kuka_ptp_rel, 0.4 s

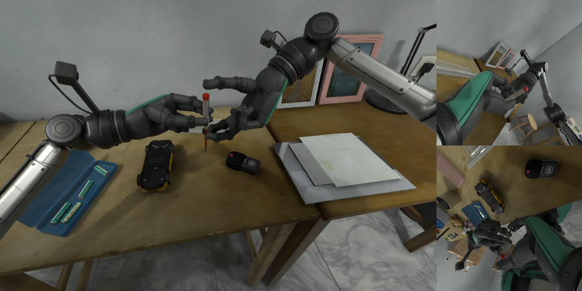R joints 95 44 -64 89 129 -84 117, 522 -30 232, -34 94 0, 0 0 -100, 84, tips 15 -3 125, 24 96 126, 6 96 126, -10 40 66, -21 39 60. L joints 49 34 -28 108 108 -46 37, 519 -17 220, -39 -92 -2, -92 39 -1, 7, tips 15 -36 124, 24 -58 126, 6 -58 125, -10 -42 56, -22 -42 51. Torso joints 121. Base. Head -6 25. Camera 223 -9 417, 74 -9 -67, -10 -99 3

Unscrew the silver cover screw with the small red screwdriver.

R: PTP_REL {A1 -0.25, A2 1.27, A3 0.83, A4 -2.75, A5 0.60, A6 -3.03, A7 -2.65}
R: GRIP(84.0)
L: GRIP(0.0)
